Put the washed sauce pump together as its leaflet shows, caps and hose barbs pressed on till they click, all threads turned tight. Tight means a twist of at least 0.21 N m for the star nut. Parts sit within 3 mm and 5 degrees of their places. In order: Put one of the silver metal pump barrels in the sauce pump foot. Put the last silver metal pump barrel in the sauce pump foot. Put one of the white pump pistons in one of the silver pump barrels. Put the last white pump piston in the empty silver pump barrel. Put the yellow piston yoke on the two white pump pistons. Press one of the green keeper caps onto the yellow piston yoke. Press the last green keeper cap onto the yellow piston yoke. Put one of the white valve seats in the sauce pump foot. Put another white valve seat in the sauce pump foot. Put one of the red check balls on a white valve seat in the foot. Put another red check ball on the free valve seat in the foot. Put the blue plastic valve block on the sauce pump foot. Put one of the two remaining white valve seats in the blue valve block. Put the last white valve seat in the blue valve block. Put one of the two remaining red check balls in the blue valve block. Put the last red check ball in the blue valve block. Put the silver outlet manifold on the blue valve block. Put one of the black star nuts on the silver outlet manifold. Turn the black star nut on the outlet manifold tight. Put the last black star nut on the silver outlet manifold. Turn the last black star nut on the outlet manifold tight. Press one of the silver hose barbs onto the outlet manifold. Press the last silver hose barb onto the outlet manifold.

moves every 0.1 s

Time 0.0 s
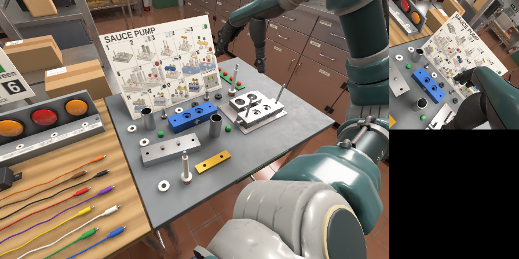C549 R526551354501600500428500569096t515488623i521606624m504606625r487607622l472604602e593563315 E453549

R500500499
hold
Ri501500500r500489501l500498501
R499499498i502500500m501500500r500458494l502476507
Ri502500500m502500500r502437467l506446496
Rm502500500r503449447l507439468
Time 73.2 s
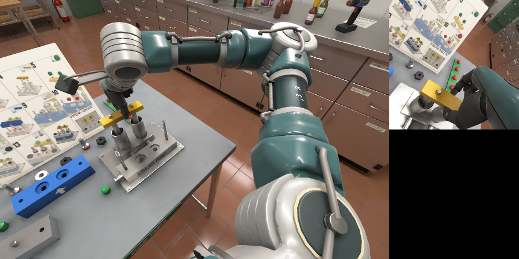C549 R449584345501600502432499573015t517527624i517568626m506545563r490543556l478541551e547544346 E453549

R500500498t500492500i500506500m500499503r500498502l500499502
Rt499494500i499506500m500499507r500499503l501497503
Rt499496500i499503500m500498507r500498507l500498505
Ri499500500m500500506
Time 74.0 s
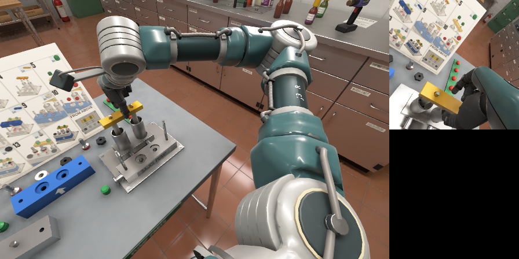C549 R448581343500600502432499573023t515521624i515573626m506544573r490540564l479539558e545543346 E453549

R490478464503499497500m500500501r500500502l500500502
R487484454503498496500r500500502e465480502
R485492449503498496500e459478500
R485499446504498495500
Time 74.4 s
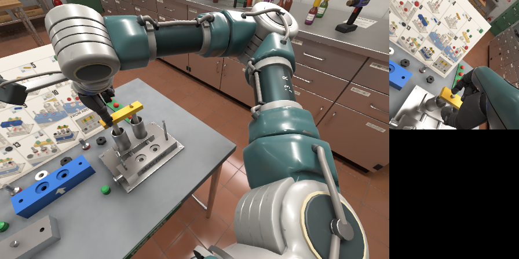C549 R444574327505600506430499572022t515521624i515573626m506543574r490540566l478539559e532535347 E453549

R486507448504498495500
R487519452503498495500
R489530459502498496500
R491541469502499497500
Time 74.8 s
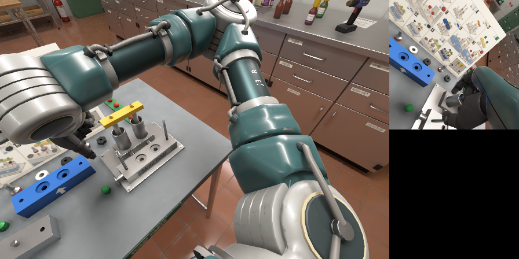C549 R440579311510599511429500570022t515521624i515573626m506543574r490540566l478539559e511531345 E453549

R494547481e472517498
R498549490
R500545496
R500538498
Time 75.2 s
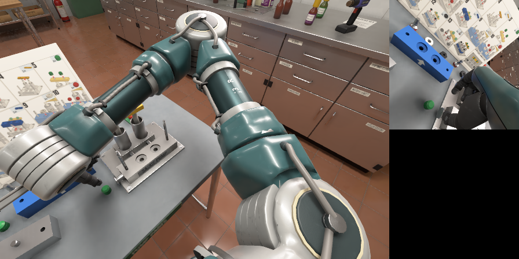C549 R438598304512598512428500570022t515521624i515573626m506543574r490540566l478539559e502540345 E453549

R500530498
R500521498
R500513498
R500506499
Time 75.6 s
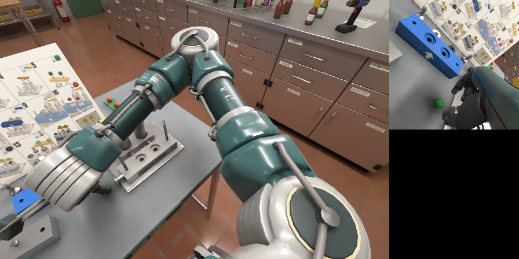C549 R438609304512599512428500569022t515521624i515573626m506543574r490540566l478539559e501546345 E453549

hold
hold
hold
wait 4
R499506500t500501500i500498500
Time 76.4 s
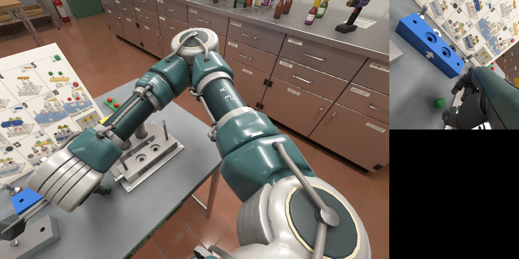C549 R438610304512599512428500569022t515521624i515572626m506543574r490540566l478539559e501546345 E453549

R499512500t500506499i500493499m500500499r500500499l500500499e498503499
R499517499t500501500i500499500m499500500r499500500l501500500e498506500
R499516498501500500500m500500501r499500500
R500515498m500500501r500500501l500500501
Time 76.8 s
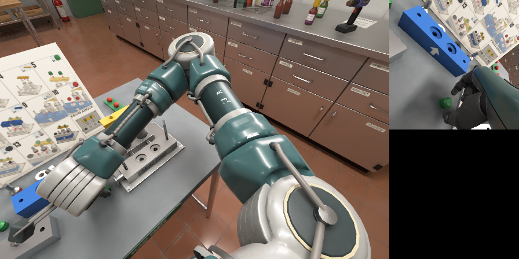C549 R437616304512598513428500569019t515523624i516571626m506543574r490540566l479539559e499548345 E453549

R500510499
R501506499
hold
hold
Rt500503500i500497500
